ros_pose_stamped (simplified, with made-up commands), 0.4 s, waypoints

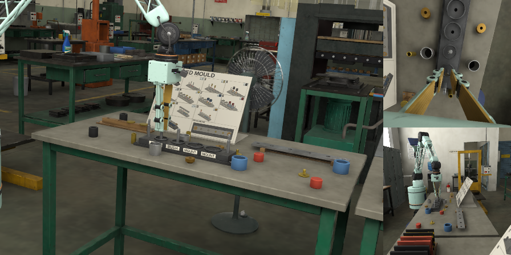R 420 -595 88, 0 0 -100, -100 0 0, 24. Base. Camera -1049 -1403 481, 88 41 -23, 44 -90 8
pose: {position: {x: 0.4201, y: -0.5946, z: 0.0880}, orientation: {x: 0.708, y: -0.707, z: 0.000, w: 0.001}}
gripper: {position: 0.0235}
base: {forward: 0.0000, left: 0.0000, turn_left: 0.000}

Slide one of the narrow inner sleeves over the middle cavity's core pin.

pose: {position: {x: 0.4304, y: -0.5977, z: 0.1198}, orientation: {x: 0.708, y: -0.707, z: 0.000, w: 0.000}}
